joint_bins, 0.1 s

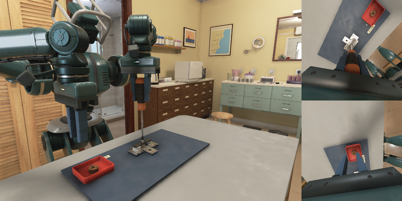R joints 107 45 -100 85 -78 93 -53, 518 -263 124, 0 0 -100, -100 -2 0, 26. L joints 123 -7 -119 56 -45 84 163, 511 -55 182, 1 0 -100, -93 -36 -1, 29. Torso joints 332. Base. Camera 905 -434 279, -67 72 -19, 73 68 0

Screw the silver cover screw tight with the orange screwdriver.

128 128 128 128 128 128 128 61 128 128 128 128 128 128 128 0 128 128 128 128
